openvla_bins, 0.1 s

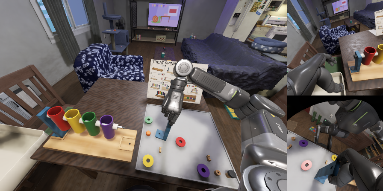R 131 106 475, -3 74 67, -33 62 -71, 28, tips 15 16 124, 14 75 125, 6 43 68, -10 40 60, -21 39 54. L -561 78 335, 31 68 67, 12 67 -73, 68, tips 15 -5 124, 24 -88 125, 6 -88 126, -10 -40 66, -21 -39 60. Base. Head -21 37. Camera 579, 4 -74 -67

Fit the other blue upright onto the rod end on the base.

128 128 128 128 128 128 36 128 128 128 128 128 128 128 128 127 128 129 127 128 129 127 128 128 128 128 128 128 182 128 128 128 128 128 128 128 128 128 128 128 128 128 128 128 128 128 128 128 128
